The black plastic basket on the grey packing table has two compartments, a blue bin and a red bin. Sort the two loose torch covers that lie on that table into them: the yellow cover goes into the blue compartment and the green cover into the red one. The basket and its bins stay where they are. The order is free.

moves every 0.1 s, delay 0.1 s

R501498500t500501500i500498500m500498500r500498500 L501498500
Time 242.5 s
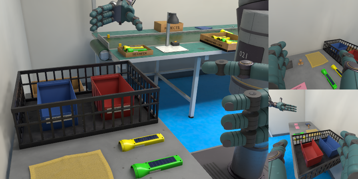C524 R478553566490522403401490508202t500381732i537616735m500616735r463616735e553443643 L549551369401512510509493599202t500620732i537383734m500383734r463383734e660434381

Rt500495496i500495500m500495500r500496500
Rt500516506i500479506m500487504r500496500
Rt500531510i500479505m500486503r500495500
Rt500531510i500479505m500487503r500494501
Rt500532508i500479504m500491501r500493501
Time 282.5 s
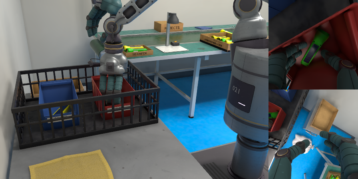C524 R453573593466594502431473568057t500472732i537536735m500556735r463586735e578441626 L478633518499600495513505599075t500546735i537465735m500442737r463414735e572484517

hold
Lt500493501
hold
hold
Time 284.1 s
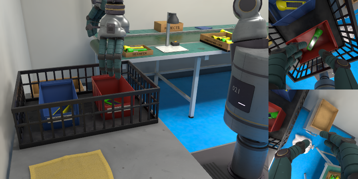C524 R453573593466594502431473568057t500472732i537536735m500556735r463586735e578442626 L479590518496600496513504599065t500537739i537464735m500443735r463414735e586458514

L542465492502500508500
L549474492502500508500
L546483492502500506500
L537488494501500503500
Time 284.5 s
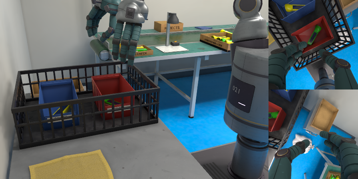C524 R453573593466594502431474568057t500472732i537536735m500556735r463586735e578442626 L495575515482598500513502599065t500537739i537464735m500443735r463414735e609435508

L521493496500500500500
L508497499
hold
hold
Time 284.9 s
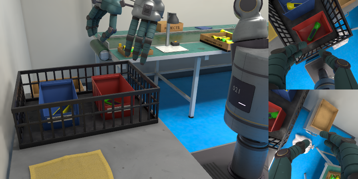C524 R453573592466594502431473568057t500472732i537536735m500556735r463586735e577442626 L506572514477597502513501599065t500537739i537464735m500443735r463414735e620427504

hold
hold
L501498499
hold
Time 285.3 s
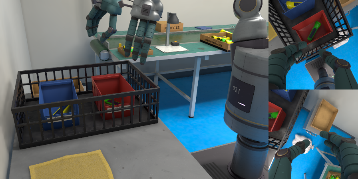C524 R453573592466594502431473568057t500472732i537536735m500556735r463586735e578442626 L506572514479598501513502599065t500537739i537464735m500443735r463414735e619428505

R501498500
hold
hold
hold
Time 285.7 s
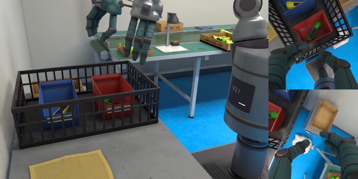C524 R453573593466594502431473568057t500472732i537536735m500556735r463586735e578442626 L505572514479598501513502599065t500537739i537464735m500443735r463414735e619428505

hold
hold
hold
hold
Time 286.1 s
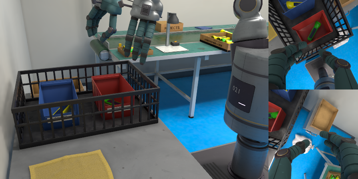C524 R453573593466594502431473568057t500472732i537536735m500556735r463586735e578442626 L505572514479598501513502599065t500537739i537464735m500443735r463414735e619428505

hold
hold
hold
hold
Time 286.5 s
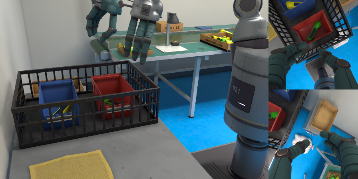C524 R453573593466594502431473568057t500472732i537536735m500556735r463586735e578442626 L505572514479598501513502599065t500537739i537464735m500443735r463414735e619428505

done
